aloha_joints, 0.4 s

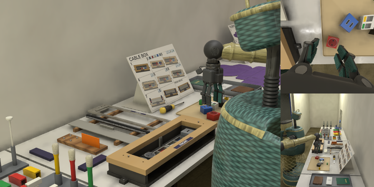R joints 124 68 73 119 109 97 -127, 592 -342 105, -1 0 -100, -4 -100 0, 59. Torso joints 366. Base. Camera -620 964 698, 77 -57 -30, -60 -80 -2
[2.159, 1.180, 1.272, 2.084, 1.894, 1.688, -2.208, 0.53, 0.366, 0.000, 0.000, 0.000]

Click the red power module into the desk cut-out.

[2.125, 1.215, 1.239, 2.083, 1.837, 1.654, -2.305, 0.53, 0.366, 0.000, 0.000, 0.000]
